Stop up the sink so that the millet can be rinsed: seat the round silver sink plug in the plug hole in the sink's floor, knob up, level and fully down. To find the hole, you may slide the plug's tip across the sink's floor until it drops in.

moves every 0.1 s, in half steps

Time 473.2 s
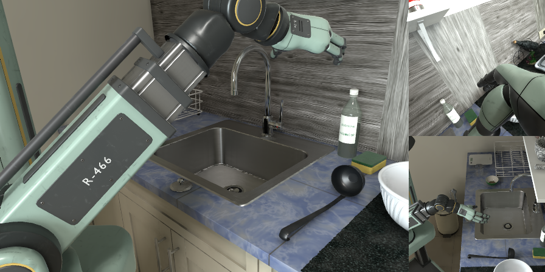C521 R549518416521554582597494479096t515488623i521606624m504606625r487607622e493511370

R501498497
hold
Ri501500500r500489501
R502500499i502500500m501500500r500458494
Rm502500500r502437467
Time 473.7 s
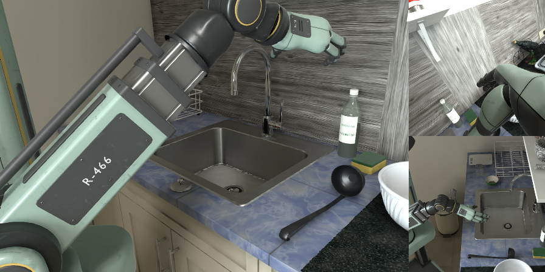C521 R549517416521554582597494479096t515488623i522605624m504606625r487588622e493511370

Rm502500500r503452448
Ri501500500r502481459
Rr501497481
Rr500499493
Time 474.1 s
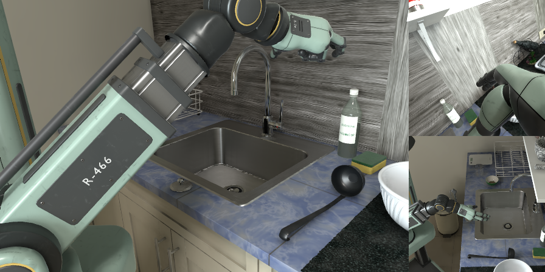C521 R549518416521554582597494479096t515488623i524605624m506606625r490540570e494511370

Ri500498501r500500495
R495510506t500504501i500493501m500496500
R485528519t500507501i500490501m500493500
R466556540496498501500t500509501i500490500m500490500
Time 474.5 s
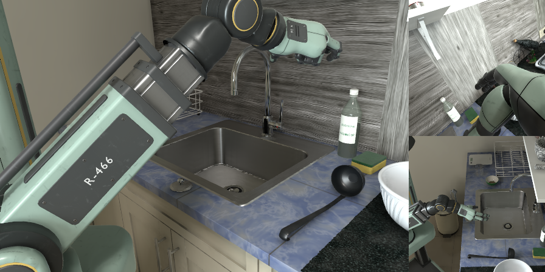C521 R547521418521554582597494479090t515493624i524596626m506601625r490540566e493513371

R452578561488496502500t500510500i500490500m500490500
R439592573478494503500t500510500i500490500m500490500
R432594578467490502500t500510500i500490500m500490500
R425592576461488504500i500496500m500490500
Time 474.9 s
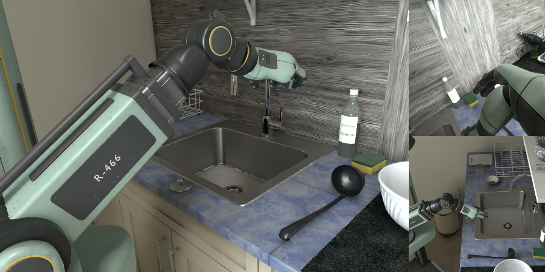C521 R536538431517565574598492484064t515506624i524583626m506587625r490540566e485522381

R420588573458488505500t500505500i500497500m500495500
R415586570458488505500t500505500m500496500
R411586565459486504500t500505500i500497500
R407588558460486506500t501515499i500492499m500492499r500500497
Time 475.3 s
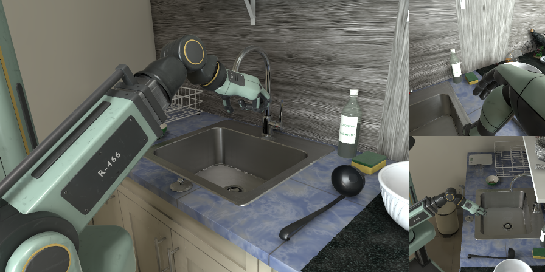C521 R520555444511583555599491493054t515513624i524580626m506582625r490540566e475528395

R403586553460488506500t500501500i500499500m500499500r500501500
R400586548460488506500i500503500m500502500r500500501
R398586542459488504500t499493500
R396590537459486504500
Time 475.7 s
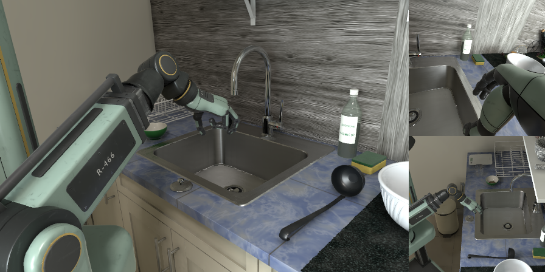C521 R501571452506594533600493502054t515512624i524581625m506582625r490540566e463535408

R396590530459486504500t500499500
R401588527460486506500
R408582520462488506500
R425570515468490506500
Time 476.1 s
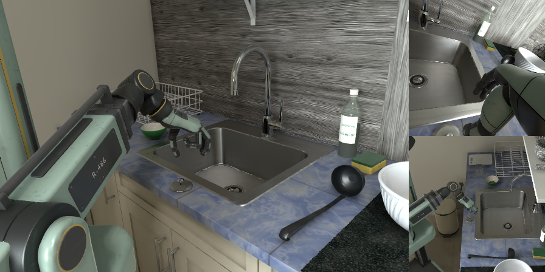C521 R483588456502600509599497511055t515512624i524581625m506582625r490540566e451544419

R442554510476492505500
R466534506485496505500
R484514503492498502500
hold
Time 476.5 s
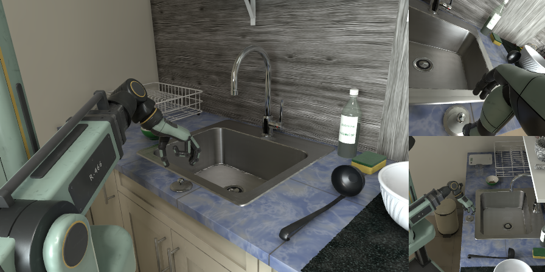C521 R477594457500600500599500514055t515512624i524581625m506582625r490540566e446548425

R501498497
hold
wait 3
R503496497
hold
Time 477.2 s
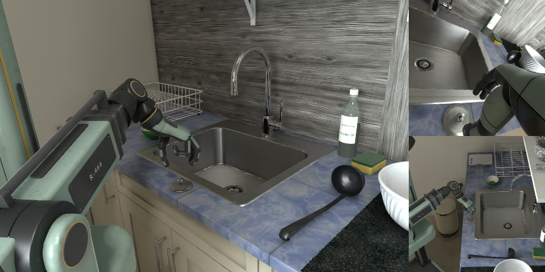C521 R477594457500600500599500514055t515512624i524582625m506582625r490540566e446548425

hold
hold
R499524498t500503500i500498500m500498500
R498548501t500506500i500494500m500495500
R496564501t500509500i500491500m500492500
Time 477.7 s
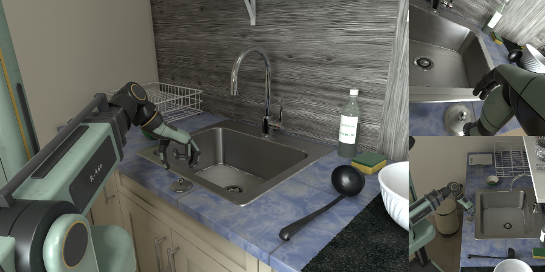C521 R477596457500600500599500514052t515513624i524580625m506581625r490540566e446551425

R496560501t500510500i500490500m500490500
R497548499t500510500i500490500m500489500
R501534497t500510500i500490500m500489500
Rt500510500i500489500m500489500
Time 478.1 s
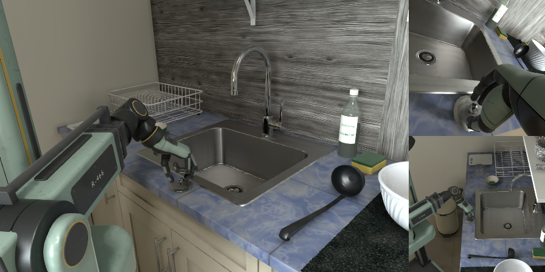C521 R476607457500600500599500514024t515527624i524566626m506566625r490540566e445559425

R503506497t500508500i500495500m500495500
Rt500503500i500496500m500495500
Rt500503499i499497499m500498499
Rt501511496i499493498m500494497r500500497
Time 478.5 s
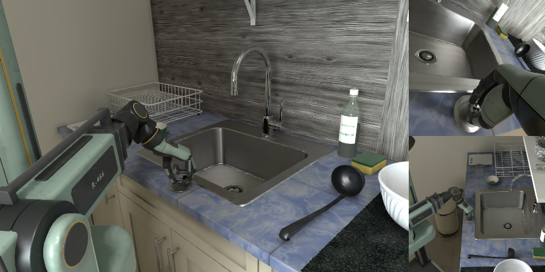C521 R476608457500600500599500514015t515531625i524561626m506561626r490540566e445559425

Rt502519493i498490496m500491495
Rt502520493r500500497
R502496499t502520493i498489496m499490496r500500497
R502482499
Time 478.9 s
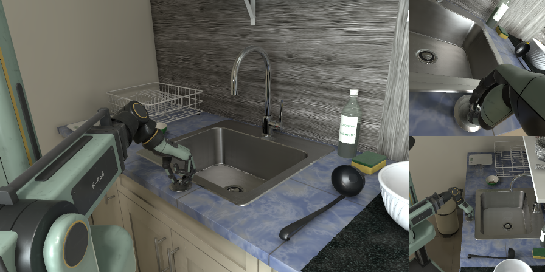C521 R476608457500600500599500514012t515533624i524560625m506560625r490540562e445559425

R502464499r500500497
R501438497r500501497
R501418497
R501410497r500501497
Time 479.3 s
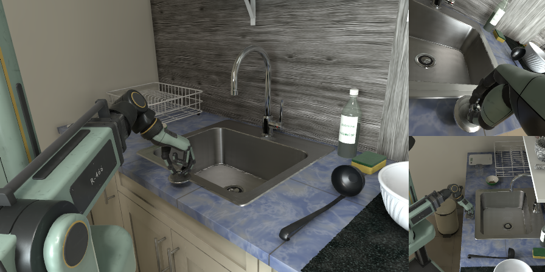C521 R476599457500600500599500514012t515533624i524559625m505560625r490541559e445552425

R501418497
R501446497
Rt501520493r500501499
hold
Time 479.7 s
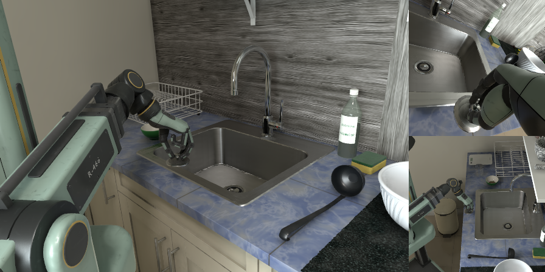C521 R476588457500600500599500514012t515533624i524559625m505560625r490542556e445544425

hold
R519502519500490500500
R536504543500478500500
R559508574500468500500
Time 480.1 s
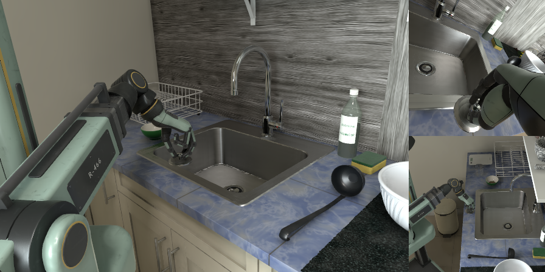C521 R478588460500600500598500520011t515533624i524559625m505560625r490542556e448544427

R570512591500466500500
R578516603500464500500
R581520607500464500500
R581530607502464499500
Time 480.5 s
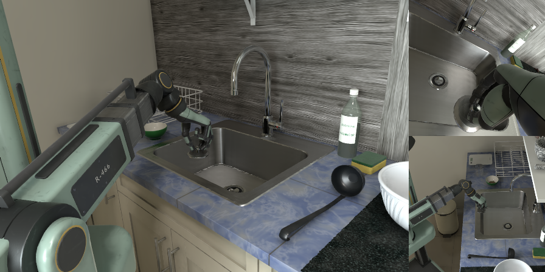C521 R489591476500600499593500538011t515533624i524559625m505560625r490542556e461545440

R578538603502464499500
R575552598503464501500
R569564594503462501500
R565578587502464499500
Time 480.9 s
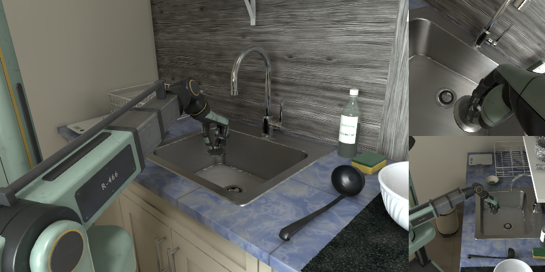C521 R505601496499600499580501560011t515533624i524559625m505560625r490542556e476552454

R559590582502464499500
R554596578502464499500
R551600570503462501500
R544598560503462501500
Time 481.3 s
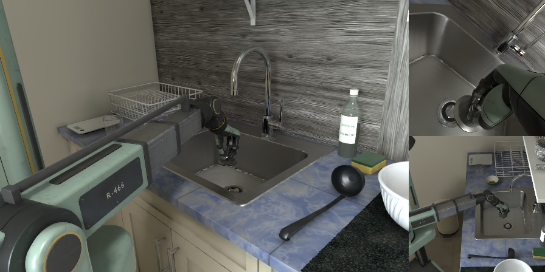C521 R515618511500600499564501577011t515533624i524559625m505560625r490542556e489566465

R536594549502464499500
R525580534502470499500
R515560522502476499500
R509534510503486501500
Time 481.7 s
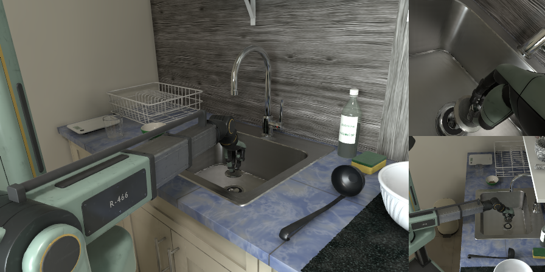C521 R520632518500600499549501587011t515533624i524559625m505560625r490542556e499580470

hold
hold
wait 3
R500498500
hold
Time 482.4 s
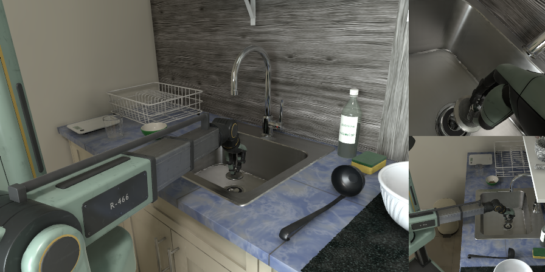C521 R520635519500600500545500589011t515533624i524559625m505560625r490542556e500581471

hold
hold
R499524496
R497552497
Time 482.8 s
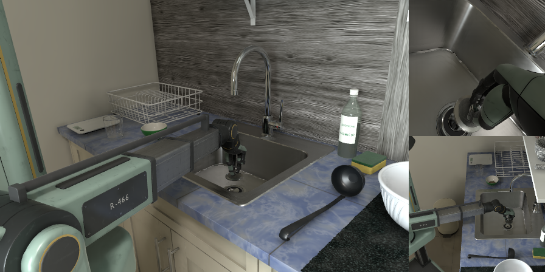C521 R520637519500600500545500589011t515533624i524559625m505560625r490542556e500582471

R496570495
R497566497
R499552496
R499540498
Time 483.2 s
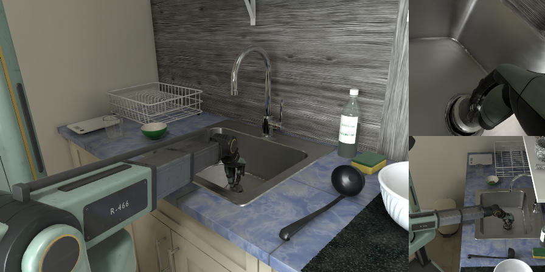C521 R519649519500600500545500589011t515533624i524559625m505560625r490542556e499593471

R501528497
R501522497
hold
hold
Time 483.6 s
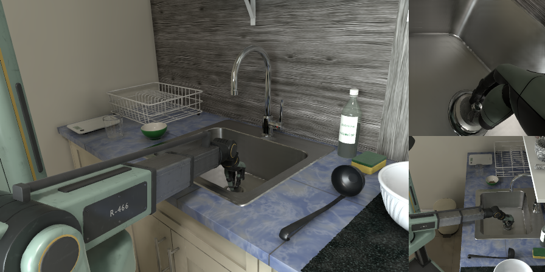C521 R519652519500600500545500589010t515534624i524559625m505559625r490542556e499596471

hold
Rt500514495i499492497m500493497r500501500
R502502499t500505499i500497499m500498499r500501500
R502500499t500499500i500501500m500501500r500499500
Rr500499500
R501498497t500499500i500501500m500501500
R501494497500498500500t500499500i500502500m500501500
R501480497t500497500i500504500m500504500
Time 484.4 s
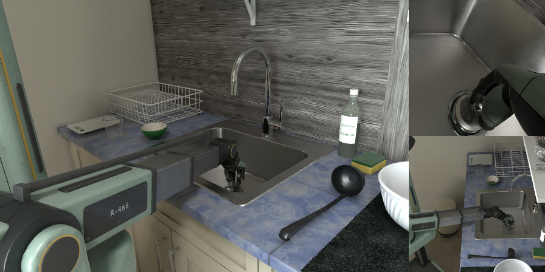C521 R519652519500600500545500589013t515532624i524560625m505561625r490542556e499596471

R501460497t500492500i500509500m500508500r500499503
R499432496t500490500i499512500m501511500r500499505
R495410489502500499500t500489500i500512500m501511500r500499506
R486388469507500496500t500492500m501508500r500499506
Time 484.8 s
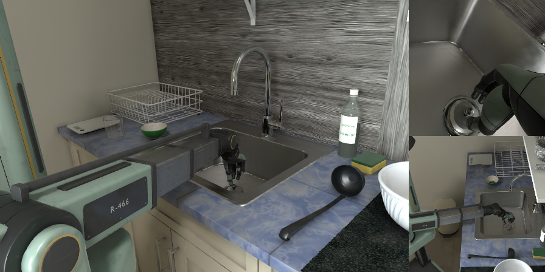C521 R519644518500600500545500590033t514523624i524571625m506571625r490541560e499587470

R474378445513500494500r500499505
R464378423518500490500
R461386414520500490500
R462404418520500490500
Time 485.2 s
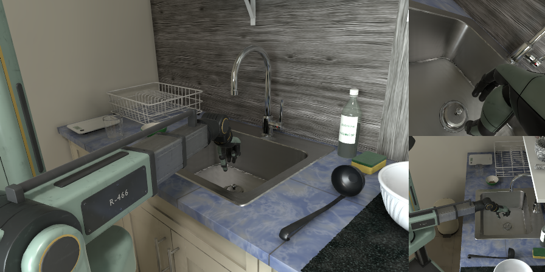C521 R514620507505599510544489589044t514517624i524576625m506577625r490540566e491572454

R468424432517500493500
R481454458511500496500
R492478482506500498500
hold
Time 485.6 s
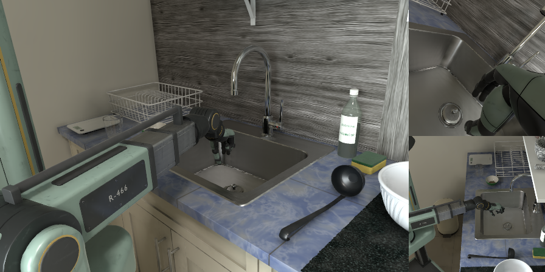C521 R509610498509598518544480588044t514517624i524576625m506577625r490540566e485566441

hold
hold
hold
hold
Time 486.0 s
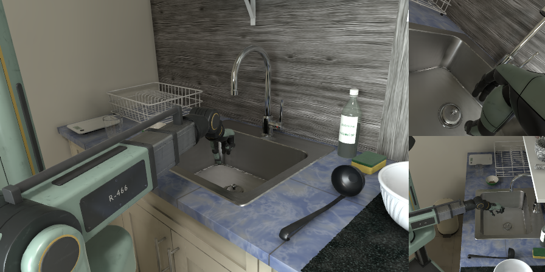C521 R509610499509598518544480588044t514517624i524576625m506577625r490540566e484566442

hold
hold
hold
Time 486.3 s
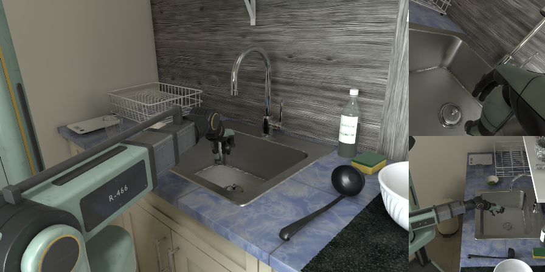C521 R509610499509598518544480588044t514517624i524576625m506577625r490540566e484566442

hold
hold
hold
hold
hold
hold
hold
hold
hold
hold
hold
hold
hold
hold
hold
hold
hold
hold
R501498497
done
